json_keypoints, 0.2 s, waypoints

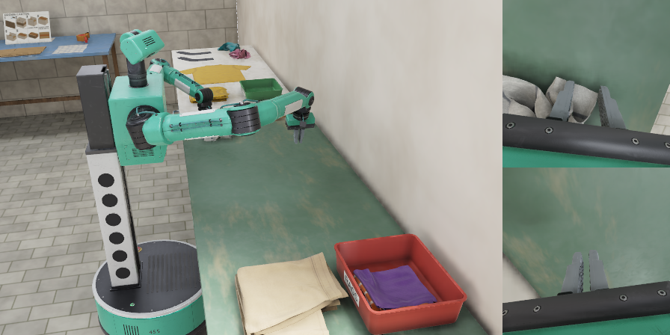R 685 -123 163, 0 25 -97, -100 -1 0, 9. L 328 325 25, 0 -15 -99, -100 -1 0, 33. Base. Camera 222 -1931 968, 13 89 -45, 99 -16 -3
{"right": {"points": [685.1, -152.9, 279.0, 699.2, -122.4, 162.9, 670.1, -122.9, 162.9]}, "left": {"points": [328.3, 343.4, 144.1, 301.7, 325.1, 25.5, 354.7, 325.6, 25.4]}, "base": [0.0, 0.0, 0.000]}

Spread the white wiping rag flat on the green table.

{"right": {"points": [684.6, -152.8, 279.3, 699.0, -122.4, 163.2, 669.4, -122.8, 163.2]}, "left": {"points": [328.1, 346.2, 136.1, 303.1, 327.8, 17.5, 353.1, 328.3, 17.4]}}
